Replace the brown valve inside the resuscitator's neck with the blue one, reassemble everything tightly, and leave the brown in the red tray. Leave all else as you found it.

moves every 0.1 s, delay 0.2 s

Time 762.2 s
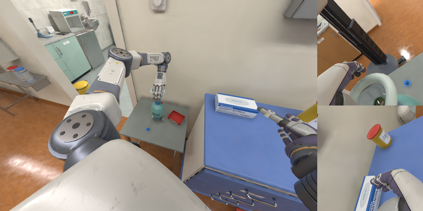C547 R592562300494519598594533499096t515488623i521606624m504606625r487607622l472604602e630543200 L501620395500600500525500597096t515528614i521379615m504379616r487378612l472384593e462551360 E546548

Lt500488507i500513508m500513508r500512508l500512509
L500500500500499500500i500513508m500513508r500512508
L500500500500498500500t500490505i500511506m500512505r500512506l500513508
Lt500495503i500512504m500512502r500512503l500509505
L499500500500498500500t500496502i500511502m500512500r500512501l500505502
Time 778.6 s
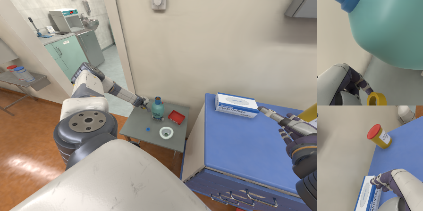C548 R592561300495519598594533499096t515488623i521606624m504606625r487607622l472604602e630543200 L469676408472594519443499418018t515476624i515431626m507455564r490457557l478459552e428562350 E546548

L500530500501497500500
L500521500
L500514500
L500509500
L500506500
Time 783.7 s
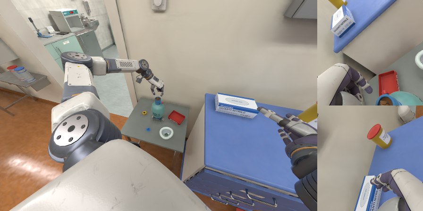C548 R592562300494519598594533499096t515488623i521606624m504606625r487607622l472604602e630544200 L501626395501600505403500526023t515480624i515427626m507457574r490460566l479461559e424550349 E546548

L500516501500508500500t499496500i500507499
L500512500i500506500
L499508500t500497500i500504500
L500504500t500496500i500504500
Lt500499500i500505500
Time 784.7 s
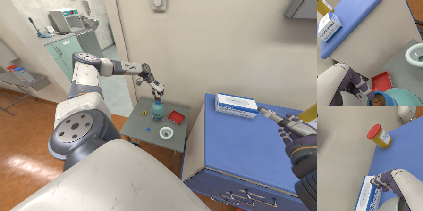C548 R592562300494519598594533499096t515488623i521606624m504606625r487607622l472604602e630544200 L501634395502600505408500539011t515474624i516440625m507456574r490460566l479461559e430551352 E546548

L500495499i500504499m500500497r500500497l500500498
L500490499m500500497l500500498
L500485500i500503499r499499498
L500482500
L500482500
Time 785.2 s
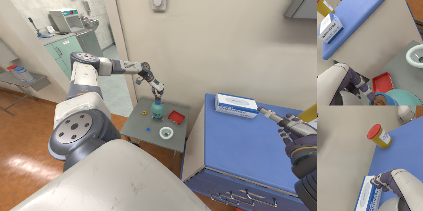C548 R592562300494519598594533499096t515488623i521606624m504606625r487607622l472604602e630544200 L501631395502600505408500539003t516467624i516443624m507456569r491460562l478460556e429551351 E546548

L500489500t499498501i500500501m499500506r500501505l501501504
hold
Lt499497501i500501501
Lt500495500i500503500m500500501l500500501
Lt500495500i500504500
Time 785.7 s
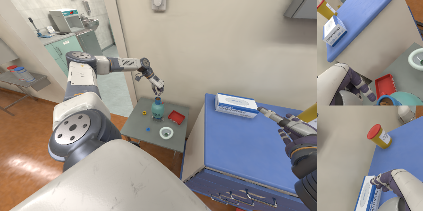C547 R592562300494519598594533499096t515488623i521606624m504606625r487607622l472604602e630544200 L501625395502600505408500539000t515465624i516444625m506457574r490460565l479461559e428550350 E546548

Lt500494500i500504500
Lt500495500i500503500
Lt500497499i500503499
L500500500500496500500t500501499i500500499
L500500500500489500500t500510500i499490500
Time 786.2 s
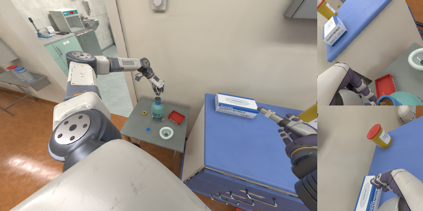C547 R592562300494519598594533499096t515488623i521606624m504606625r487607622l472604602e630544200 L501625395502600505408500539000t515459625i516447626m506457574r490460566l479461559e428550350 E546548

L500500500500485500500t500518500i499482500
L499501500500484500500t500518500i499481500
L500501500500485500500
L500501500500485500500
L500500500500485500500
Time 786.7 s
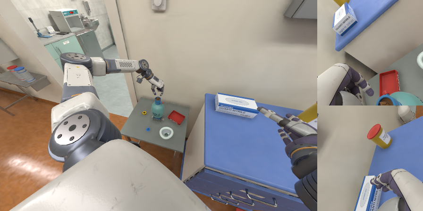C547 R592562300494519598594533499096t515488623i521606624m504606625r487607622l472604602e630544200 L501625395501600505402500519018t515476625i516430625m506457574r490460566l479461559e424550348 E546548

L500500500501484500500
L500500500501489499500
L500500500500495499500
hold
hold
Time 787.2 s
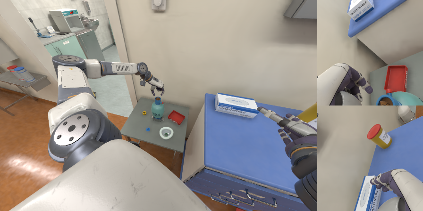C547 R592562300494519598594533499096t515488623i521606624m504606625r487607622l472604602e630544200 L501626395500600506400500495023t515480624i515427625m506457574r490460566l479461559e419551345 E546548

L501507500t500494500i499504500
L500513499500501501500
L500517499i500504500
L500516500500501500500t500496500i500505500
L500513500t500496500i500505500
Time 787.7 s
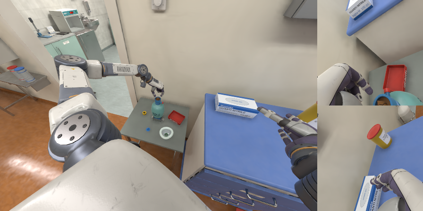C547 R592562300495519598594533499096t515488623i521606624m504606625r487607622l472604602e630544200 L502629395499600505400500496017t515475624i515430625m506457574r490460566l479461559e420551346 E546548

L500510500t500496500i500505500
L500505500t500496500i500505500
Lt500496500i500501500
Lt500498499i500504499
Lt500497499i501505499m500500497r500499498l500499498
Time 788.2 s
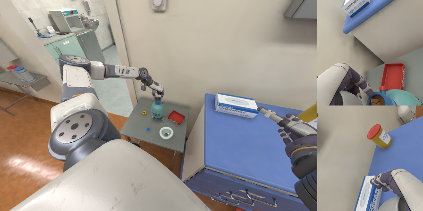C547 R592562300494519598594533499096t515488623i521606624m504606625r487607622l472604602e630544200 L502634395500600505400500496010t515471625i515434626m506457574r490460566l479461559e422552347 E546548

Lr500500497l501500497
L499501500i501505499m500500497r500500497l501500497
L499499500m500500497r500500497l501499498
L499496500r500499498
L499490500m500500498l500499499
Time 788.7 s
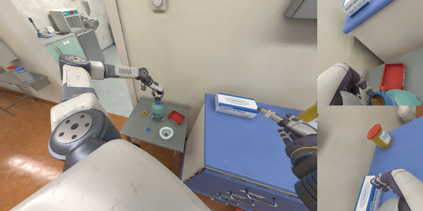C547 R592562300494519598594533499096t515488623i521606624m504606625r487607622l472604602e630544200 L502634395500600505400500496010t515470624i515434626m506457571r490460563l479461557e421552347 E546548

L500484500t500497499i500503499r500499499
L501481500
L500482500
L500489500
hold
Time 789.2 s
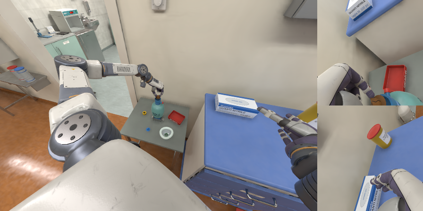C548 R592562300494519598594533499096t515488623i521606624m504606625r487607622l472604602e630544200 L502627395500600505400500496006t515468624i516438625m506457569r490459561l479460555e420551345 E546548

hold
hold
L514499499501499500500
Re500501500 L528498498502497500500e516494510
L542498497504494501500
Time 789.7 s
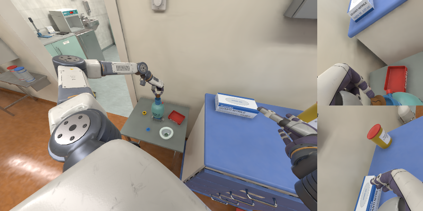C548 R592562300494519598594533499096t515488623i521606624m504606625r487607622l472604602e630544200 L502625395500600505400500496006t515468624i515438625m506457569r490459561l479460555e419551345 E546548

L551500497505491501500
L555506496505489500500
L553513497506488500500
L545527497506488501500
L536539497506489501500
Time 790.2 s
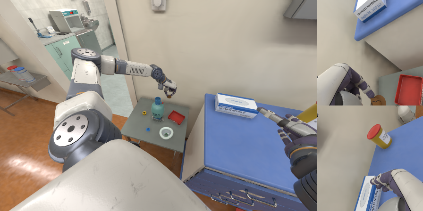C548 R592562300495519598594533499096t515488623i521606624m504606625r487607622l472604602e630544200 L525627394497599512402500482006t515468624i515438625m506457569r490459561l479460555e432548352 E546548

L526549497506489501500
L519554498506489502500
L513557499506489502500
L509556500506488502500
L506557500506488502500
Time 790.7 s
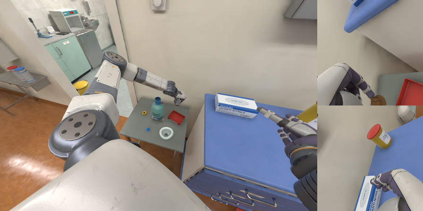C548 R592562300495519598594533499096t515488623i521606624m504606625r487607622l472604602e630544200 L541649393491597521407499464006t515468624i515438625m506457569r490459561l479460555e453554359 E546548

L504556500505489502500
L502551500505490502500
L500544500504492502500e522531491
L499534500503494502500
L499525501
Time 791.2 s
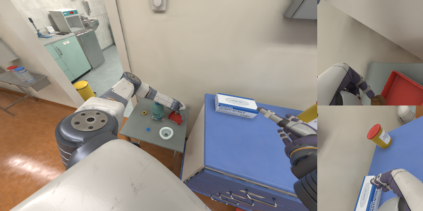C548 R592562300495519598594533499096t515488623i521606624m504606625r487607622l472604602e630544200 L544676393483595527415500447006t515468624i515438625m506457569r490459561l479460555e467576356 E546548

L499514500
L499505500501499500500
hold
L500500500
hold
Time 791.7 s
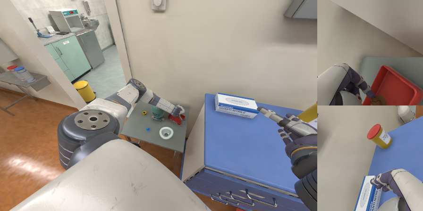C548 R592562300494519598594533499096t515488623i521606624m504606625r487607622l472604602e630544200 L544685393481594528418500443006t515468624i515438625m506457569r490459561l479460555e472583354 E546548

L500506500
L500516500
L500522500
L500521500
L500514500
L500507500
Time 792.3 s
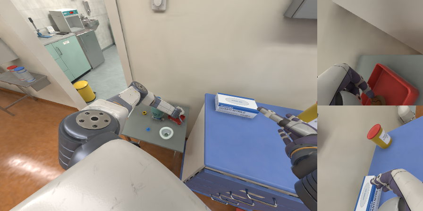C548 R592562300495519598594533499096t515488623i521606624m504606625r487607622l472604602e630544200 L544690393480594528418500443006t515468624i515438625m506457569r490459561l479460555e474587352 E546548

hold
hold
hold
L500500500t500499500i500501500
L500499500t500499500i500500501
Lt500502500i500498500
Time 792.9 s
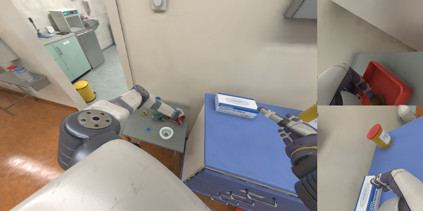C548 R592562300494519598594533499096t515488623i521606624m504606625r487607622l472604602e630544200 L544694393481594528418500443006t515468624i515438625m506457569r490459561l479460555e476590350 E546548

L500497500t500504500i500496500
L500488500t500512500i500489499m500500502r500500501l500500501
L500478499t500514500i499487500r500500502l500500502
L497471496500501500500m500501503r500501503e486478511
L494467491i499494501m500500504r500501503l500500502e482474512
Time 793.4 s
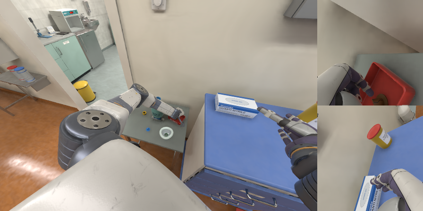C548 R592562300494519598594533499096t515488623i521606624m504606625r487607622l472604602e630544200 L544691393481594528418500443017t515475624i516431625m506457570r490459561l479460556e475589351 E546548

L486462485499502500500t500502501r500500502
L478460480499502500500i500499500r500500502l500500501
L468462476499503500500
L460469473499503499500l500501501
L453478471499503500500e448480494
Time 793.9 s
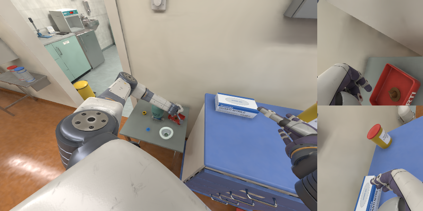C548 R592562300494519598594533499096t515488623i521606624m504606625r487607622l472604602e630544200 L537672386482594529416500446030t515484625i515422625m506457574r490459565l478460558e462576356 E546548

L450486471499503500500e451483490
L449493472499503500500l501500501e453484487
L448497473499503500500
L447499473498503500500
L447499475498503500500
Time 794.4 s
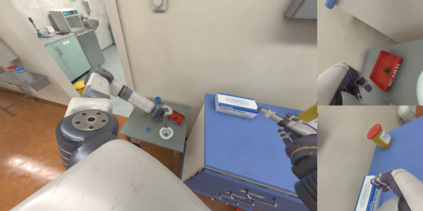C548 R592562300494519598594533499096t515488623i521606624m504606625r487607622l472604602e630544200 L513663371484595529413500450029t515484625i515423625m506457574r490460566l479461559e436566353 E546548

L445501477499503500500
L447506482499504499500
L457522493
L472538505499503500500
L487545511499503500500
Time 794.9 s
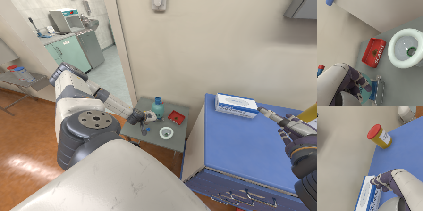C547 R592562300494519598594533499096t515488623i521606624m504606625r487607622l472604602e630544200 L485664360487595528410500456029t515484625i515423625m506457574r490460566l479461560e415558342 E546548

L496543512499502500500
L501535509500501500500e522522511
L502525507500501500500
L501512504
hold
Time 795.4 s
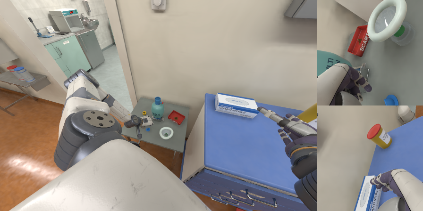C548 R592562300494519598594533499096t515488623i521606624m504606625r487607622l472604602e630544200 L480685364488596527409500459029t515484625i515423625m506457574r490460566l479461560e421566345 E546548

L500500500
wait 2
L501509500t500494499i500505500
L501518501
L501521501
L500517501t500496500i500504500
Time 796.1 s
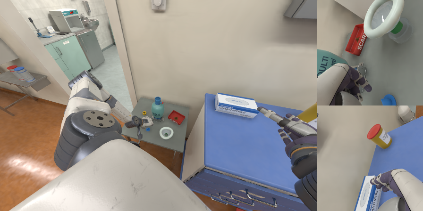C547 R592562300494519598594533499096t515488623i521606624m504606625r487607622l472604602e630544200 L480688365488596527409500459028t515483625i515423625m506457574r490460566l479461560e424569346 E546548

L500510500i500504500
Li500504500
Lt500497500i500504500
Lt500496500i500504500
Li500504500
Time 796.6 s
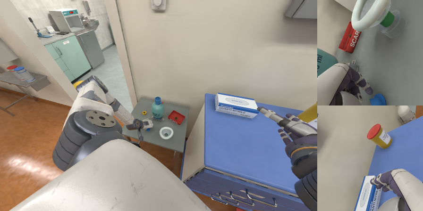C548 R592562300494519598594533499096t515488623i521606624m504606625r487607622l472604602e630544200 L481695365488596527409500459018t515476624i515430625m506457574r490460566l479461560e428575346 E546548

Lt500496500i500505500
Lt500496500i500505500
Li500505500
Lt500496500i501505500
Li501505500
